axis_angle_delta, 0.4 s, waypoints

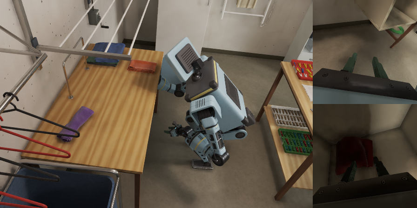R 736 -274 513, 69 1 -72, 0 -100 -1, 50. L 372 128 461, 67 -46 -58, -58 -82 -2, 46. Base. Camera 400 1460 1994, 5 -73 -69, -99 -12 6

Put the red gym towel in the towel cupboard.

right position: 5.1 -1.9 -2.8; rotation: 0.52 0.63 -0.57 16.8; gripper: 4.7
left position: 0.0 0.0 0.0
